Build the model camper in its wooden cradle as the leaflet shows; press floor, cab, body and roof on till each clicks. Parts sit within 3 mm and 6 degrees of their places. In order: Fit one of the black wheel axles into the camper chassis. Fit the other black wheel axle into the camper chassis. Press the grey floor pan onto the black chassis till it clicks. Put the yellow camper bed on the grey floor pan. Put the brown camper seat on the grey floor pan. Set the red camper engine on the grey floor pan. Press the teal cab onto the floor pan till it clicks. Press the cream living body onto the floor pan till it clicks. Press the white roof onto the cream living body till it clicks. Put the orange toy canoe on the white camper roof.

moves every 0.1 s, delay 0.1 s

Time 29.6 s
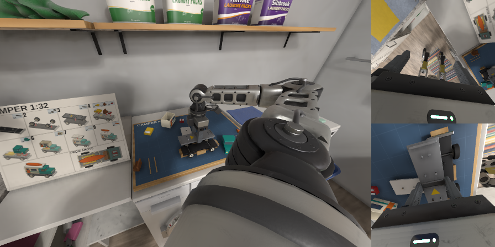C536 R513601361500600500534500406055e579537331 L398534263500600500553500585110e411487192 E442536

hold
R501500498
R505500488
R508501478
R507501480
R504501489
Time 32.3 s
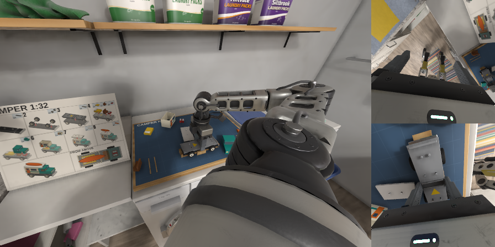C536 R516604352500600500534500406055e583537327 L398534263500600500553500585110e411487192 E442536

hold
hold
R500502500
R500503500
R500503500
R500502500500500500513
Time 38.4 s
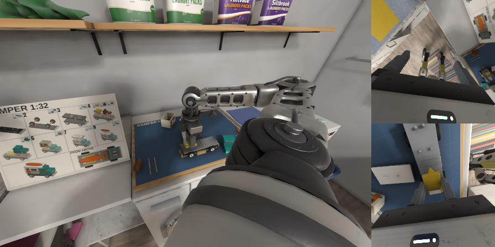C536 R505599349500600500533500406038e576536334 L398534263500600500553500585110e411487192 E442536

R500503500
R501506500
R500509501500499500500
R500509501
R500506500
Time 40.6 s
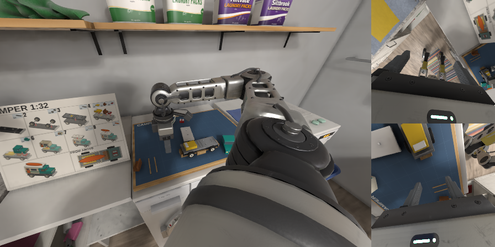C536 R475594338501600500518500402060e546534349 L398534263500600500553500585110e411487192 E442536

R444513480500509501500e438497509
R449512481500508501500e444500503
R462514485500506501500e456504499
R475513491500504501500e472504498
R488508496
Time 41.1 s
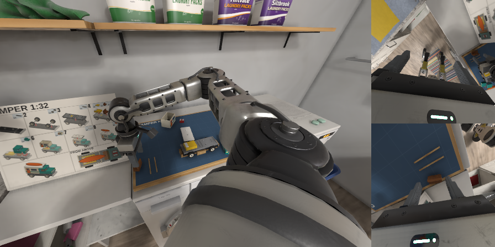C536 R452602329501600500505500400060e519534351 L398534263500600500553500585110e411487192 E442536

R497503499500501501500
hold
R500500501500500500500
hold
R500499500
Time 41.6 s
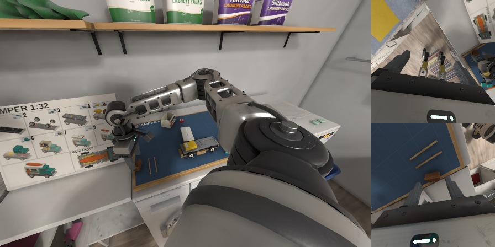C536 R451603329500600500504500400060e518534351 L398534263500600500553500585110e411487192 E442536

hold
hold
R500511500
R500521500500501500500
R500523500
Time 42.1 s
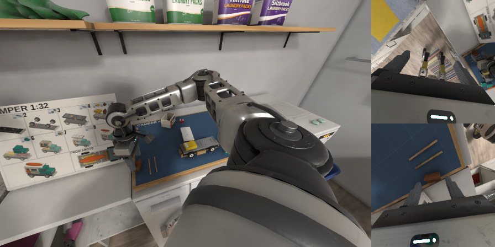C536 R451607328500600500503500400060e517536351 L398534263500600500553500585110e411487192 E442536

R500518500
R501511500
R500505500500500500478
hold
R500500500
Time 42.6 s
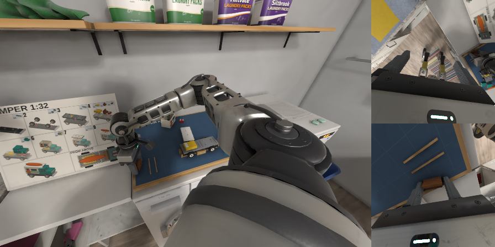C536 R451612328500600500503500400041e516538351 L398534263500600500553500585110e411487192 E442536

hold
hold
R500500500500500500495
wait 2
R511492504500512500500
R522485508500525500500
R531483511500534501500
R535484513500540500500
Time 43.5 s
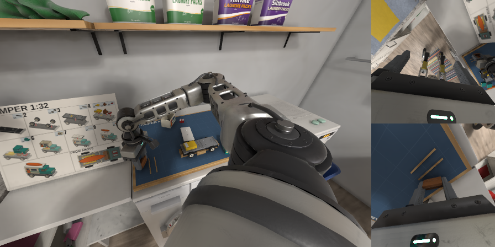C536 R459607331500600500471500404042e527537352 L398534263500600500553500585110e411487192 E442536

R536485514500542500500
R536487514500542499500
R537488513500542499500
R537488513500542500500
R537487513500542500500
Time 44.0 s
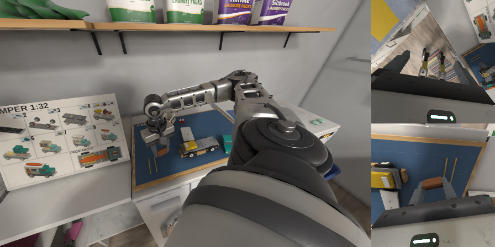C536 R480600339500600500411500455042e551535348 L398534263500600500553500585110e411487192 E442536

R536487514499542500500
R536489514499542500500
R537489513500542499500
R537490513500542499500e533504479 Le500500501
R536491514500542499500
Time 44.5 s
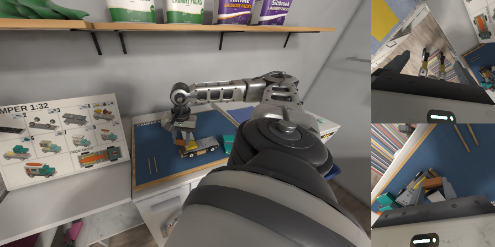C536 R500593346500600500406500534042e572535337 L398534263500600500553500585110e411487192 E442536

R536494514500542500500
R537496513500541500500
R536502513500541499500e524503476
R533509512500538499500e518505479
R522517508500525500500
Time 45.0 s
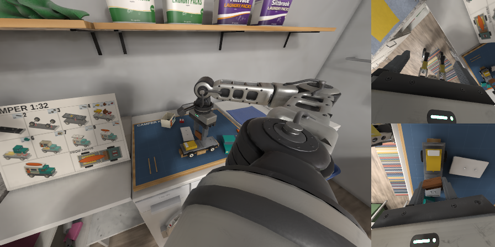C536 R520593354500600500457500590042e585537324 L398534263500600500553500585110e411487192 E442536

R510521504500511500500
R503514501
R500505500500501500500
hold
hold
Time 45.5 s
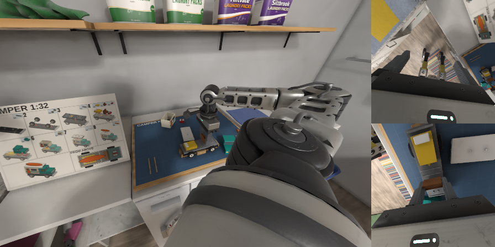C536 R522599354500600500467500595042e587537323 L398534263500600500553500585110e411487192 E442536

R500502501
R500505501
R500509500
R500510500
R500506500
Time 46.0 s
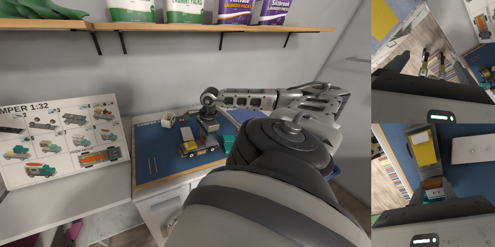C536 R522603355500600500467500594042e586537323 L398534263500600500553500585110e411487192 E442536

hold
hold
R500500500500500500512
hold
hold
hold
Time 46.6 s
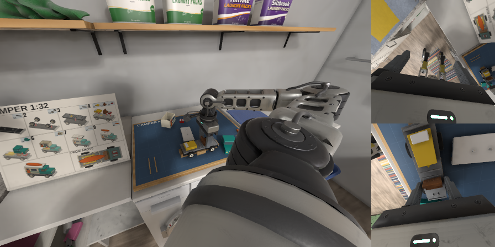C536 R522603355500600500467500594054e586537323 L398534263500600500553500585110e411487192 E442536

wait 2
R500485500
R499469500500499500500
R499457502500498500500e498505501
R497456508500495500492
R488476525500485500500
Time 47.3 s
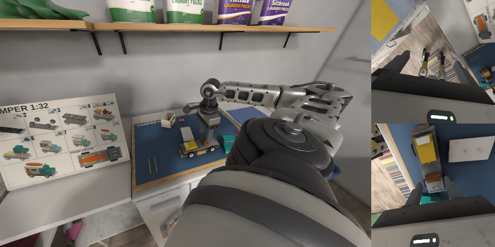C536 R522589356500600500465500594054e586538323 L398534263500600500553500585110e411487192 E442536

R479500541500476499500
R475514548500472499500
R476518548501471500500
R477518548501470501500
R477519548501470500500
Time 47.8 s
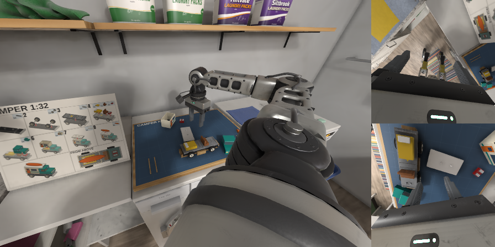C536 R511590378500600499426501567046e568535339 L398535263500600500553500585110e411487192 E442536

R476520549501471500500
R476519548501471500500
R478518546501472500500
R480517541501475500500
R485517530501482500500
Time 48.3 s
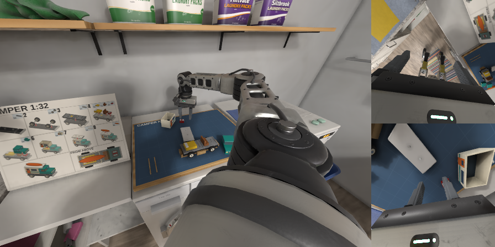C536 R498600403500600499402500520046e542536350 L398534263500600500553500585110e411487192 E442536

R491515519501489500500
R497510509502495500500
hold
hold
R500500501500500500500
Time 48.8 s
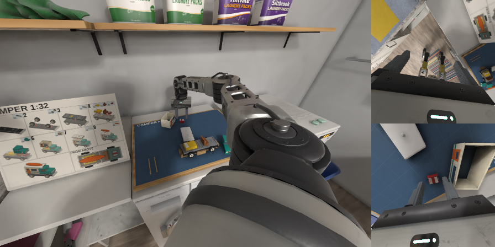C536 R495605410500600500400500505046e534538351 L398534263500600500553500585110e411487192 E442536

hold
hold
R499507500
R499515501500501500500
R499516501
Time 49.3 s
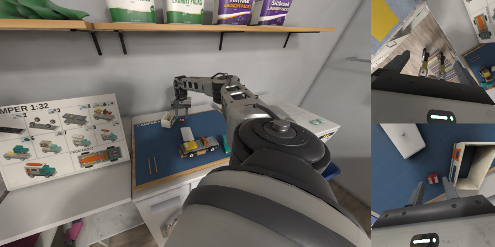C536 R494607411500600500400500505046e533539351 L398534263500600500553500585110e411487192 E442536

R500513500
R500508500
R500504500500500500478
hold
hold
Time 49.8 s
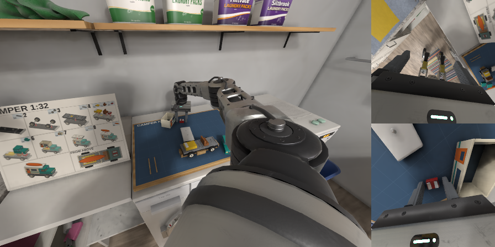C536 R494612411500600500400500506027e531541351 L398535263500600500553500585110e411487192 E442536

hold
hold
R500500500500500500496
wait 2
R503485496500502500500
R507472491500506500500
R515471479500513500500
R522477468500520500500
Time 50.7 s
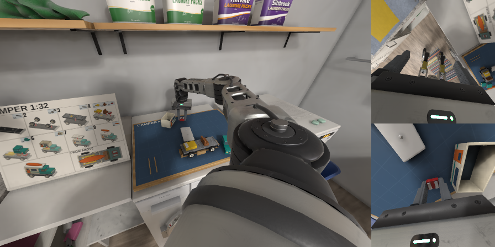C536 R496605408500600500401500513028e542537350 L398535263500600500553500585110e411487192 E442536

R528483461500525500500
R532487455499529500500
R533489452499530501500
R533489452499530501500e548503470 Le500501500
R533490452499531500500
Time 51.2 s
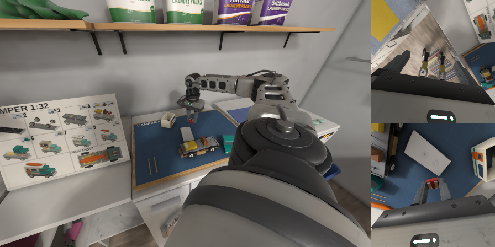C536 R514595382500600501423499564028e572535337 L398534263500600500553500585110e411487192 E442536

R533491452499531500500
R532495454498529500500
R530501458498527500500e532504462
R522510470499520499500e522504471
R511518484499510499500e510501486
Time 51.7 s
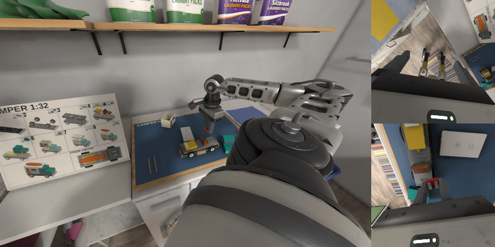C536 R530594359500600501464499593028e590537318 L398534263500600500553500585110e411487192 E442536

R503516494499504500500e503498496
R501508499e500502499
Re501501499
hold
hold
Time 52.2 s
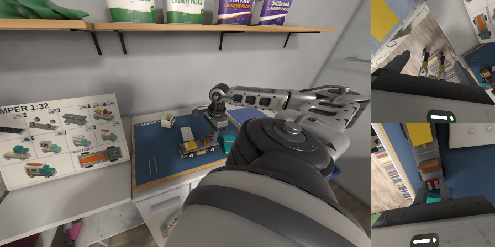C536 R531599358500600500467500594028e590537317 L398534263500600500553500585110e411487192 E442536

R500502500
R500506500
R500509501
R500510500
R500506500
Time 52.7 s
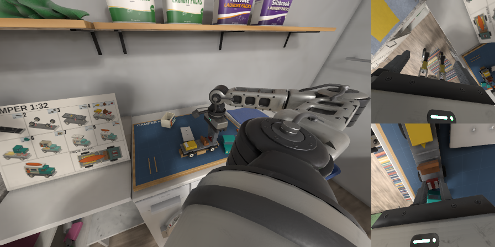C536 R531602358500600500467500594028e590536317 L398534263500600500553500585110e411487192 E442536

R500502500
hold
hold
R500500500500500500512
hold
hold
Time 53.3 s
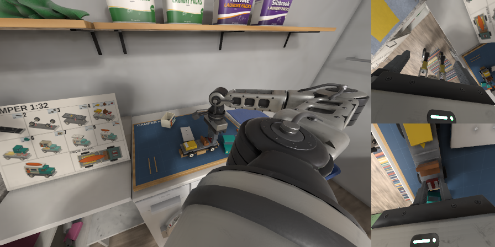C536 R531603358500600500467500594039e590536318 L398534263500600500553500585110e411487192 E442536

hold
hold
hold
R501486500500498500510
R503473500500495500519
R510472500500484500500e505503491
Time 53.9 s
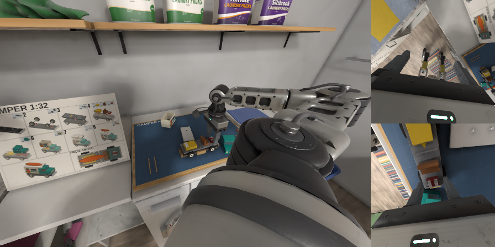C536 R532597358500600500464500593059e591536316 L398534263500600500553500585110e411487192 E442536

R517478501500471499509e507504488
R521489501500465500500
R522499501500464500500
R523505501500463500500e507501485
R523508501500463500500e506500486
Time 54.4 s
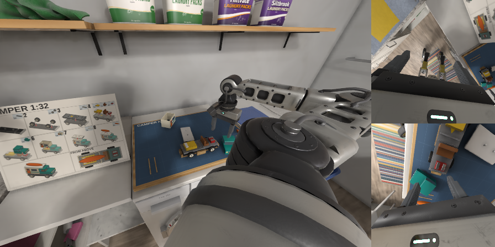C536 R543592358500600500416500554068e595537308 L398535263500600500553500585110e411487192 E442536

R522510501500464500500e506500486
R520510501500466499500e506500487
R515511501500474500500
R510511500500482500500
R505506500500491500500
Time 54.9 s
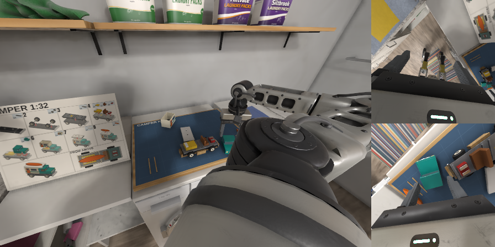C536 R553598358500600500400500501068e598537303 L398534263500600500553500585110e411487192 E442536

R502502500
hold
hold
R500512500
R500524500
R500526501e498506504
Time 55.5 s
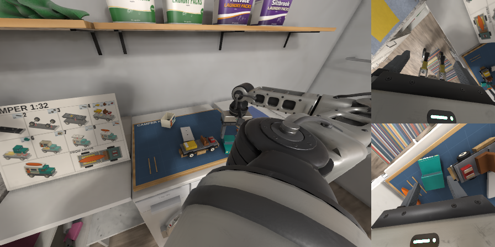C536 R553602359500600500400500501068e597537303 L398534263500600500553500585110e411487192 E442536

R500521500e499506502
R500512500501500500500
R500505500501500500478
hold
hold
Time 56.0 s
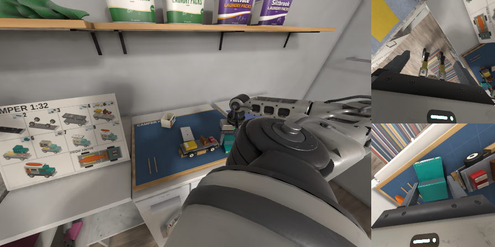C536 R553610359500600500400500500055e597538304 L398534263500600500553500585110e411487192 E442536

R500500500
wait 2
R499485500500497500500
R496471500500493500500
R489467501500481500500e498495505
R481470503499469499500e496498512
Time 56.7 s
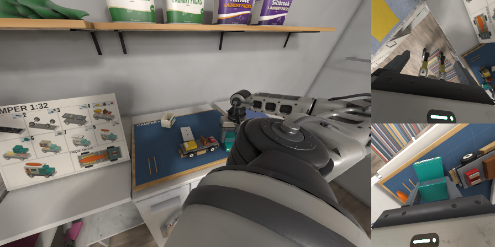C536 R551602359500600501400500492055e597536304 L398534263500600500553500585110e411487192 E442536

R478477504499463499500e493499517
R477484503500461500500e493498516
R477489503500461501500e492497517
R478491503500462500500e490498518
R478492504500462500500e489501518
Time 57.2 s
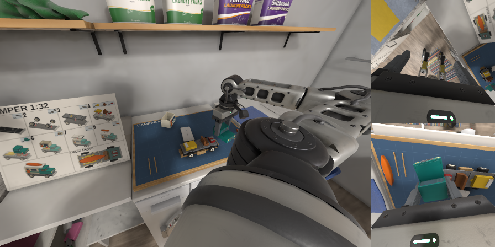C536 R539591361500600500430500428055e593535314 L398534262500600500553500585110e411487192 E442536

R477494504500461500500e488500519
R478496503500461500500e488499518
R478496503500462500500e488499517
R478497503500463500500e489498516
R480499503500465500500e488499515
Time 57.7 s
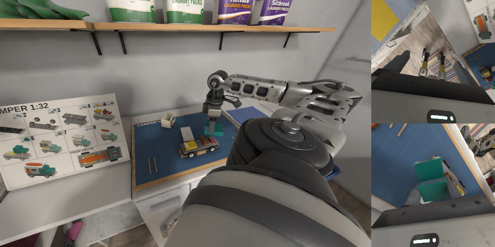C536 R527588362500600500497500400055e586535323 L398534263500600500553500585110e411487192 E442536

R485505502500473500500e490500511
R490509502500482500500e494500507
R495507501500491501500
hold
R500500500500500500500
